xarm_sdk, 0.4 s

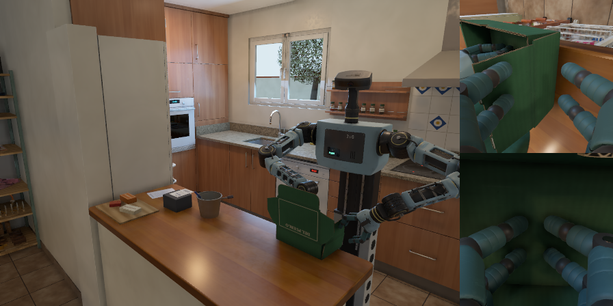R 408 0 956, 1 0 -100, -2 100 0, 14, tips 18 -15 129, 19 15 129, -19 15 129, -19 -18 130. L 378 179 1037, 2 -69 -72, 3 72 -69, 45, tips 18 31 131, 19 -30 131, -19 -31 131, -19 31 131. Base. Camera 1491 662 1627, -67 -70 -23, -72 69 -1
right.set_servo_cartesian([407.6, 0.0, 956.1, -179.8, 0.4, -178.9])
right.set_gripper_position(105)
right.move_thumb(18.4, -15.1, 129.3)
right.move_index(18.6, 14.9, 129.2)
right.move_middle(-18.6, 15.1, 129.4)
right.move_ring(-18.6, -18.1, 129.6)
left.set_servo_cartesian([378.1, 179.1, 1037.3, -136.1, 2.0, 179.3])
left.set_gripper_position(343)
left.move_thumb(18.4, 30.9, 130.8)
left.move_index(18.6, -30.4, 131.0)
left.move_middle(-18.6, -31.4, 131.0)
left.move_ring(-18.6, 31.2, 130.9)
base.move(0.0, 0.0, 0.0)

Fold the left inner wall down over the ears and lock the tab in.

right.set_servo_cartesian([405.3, -1.0, 944.6, -179.9, 0.0, -178.9])
right.set_gripper_position(163)
right.move_thumb(18.6, -19.1, 131.1)
right.move_index(18.6, 18.0, 130.4)
right.move_middle(-18.6, 18.9, 131.0)
right.move_ring(-18.6, -17.7, 131.0)
left.set_servo_cartesian([382.0, 139.6, 1034.3, -131.4, 15.0, 181.8])
left.set_gripper_position(352)
left.move_thumb(18.3, 31.0, 130.9)
left.move_index(18.6, -31.0, 131.1)
left.move_middle(-18.6, -30.8, 131.1)
left.move_ring(-18.6, 30.6, 131.1)
base.move(-0.1, 0.1, 0.0)
